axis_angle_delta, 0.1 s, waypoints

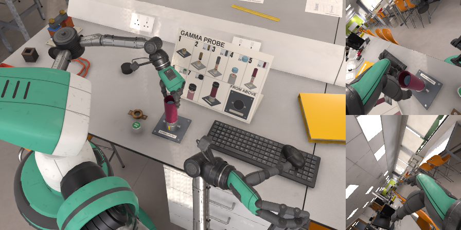R 391 -453 438, 83 -54 17, -56 -82 10, 96, tips 15 -12 123, 21 106 124, 4 106 125, -13 107 122, -28 104 102. L 450 108 172, 0 0 -100, -10 99 0, 39, tips 14 -11 124, 15 -84 126, 6 -44 68, -10 -41 60, -22 -40 54. Base. Camera 52 -539 1019, 33 53 -78, 83 -56 -4

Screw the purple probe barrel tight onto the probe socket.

right position: 0.0 -0.1 0.0; rotation: 0.85 0.51 -0.12 0.1
left position: 0.0 -0.1 0.0; rotation: -0.02 0.00 1.00 16.7; gripper: 3.9; thumb: 0.0 0.0 0.0; index: 0.1 0.1 0.0; middle: 0.0 0.0 0.4; ring: 0.0 0.0 0.1; little: 0.0 0.0 0.2
base: 0.0 0.0 0.0
